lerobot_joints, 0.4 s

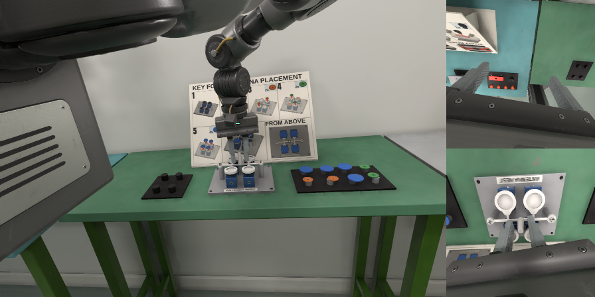R joints 98 26 -116 96 -67 5 140, 539 -214 75, 0 0 -100, -34 94 0, 26. L joints 134 32 -136 81 -79 39 127, 564 386 345, 0 0 -100, 0 -100 0, 110. Torso joints 780. Base. Camera -61 -374 348, 88 30 -36, 28 -95 -12
{"right_j1.pos": 97.7, "right_j2.pos": 25.6, "right_j3.pos": -115.9, "right_j4.pos": 95.7, "right_j5.pos": -66.9, "right_j6.pos": 4.7, "right_j7.pos": 139.6, "right_grip.pos": 24, "left_j1.pos": 134.5, "left_j2.pos": 32.3, "left_j3.pos": -135.8, "left_j4.pos": 81.0, "left_j5.pos": -78.6, "left_j6.pos": 38.6, "left_j7.pos": 127.5, "left_grip.pos": 100, "t1.pos": 779.6, "forward.pos": 0.0, "left.pos": 0.0, "turn_left.pos": 0.0}

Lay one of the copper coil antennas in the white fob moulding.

{"right_j1.pos": 97.9, "right_j2.pos": 25.7, "right_j3.pos": -115.7, "right_j4.pos": 95.9, "right_j5.pos": -67.0, "right_j6.pos": 4.8, "right_j7.pos": 139.8, "right_grip.pos": 32, "left_j1.pos": 134.5, "left_j2.pos": 32.3, "left_j3.pos": -135.8, "left_j4.pos": 81.0, "left_j5.pos": -78.6, "left_j6.pos": 38.6, "left_j7.pos": 127.5, "left_grip.pos": 100, "t1.pos": 779.6, "forward.pos": 0.1, "left.pos": 0.0, "turn_left.pos": 0.0}
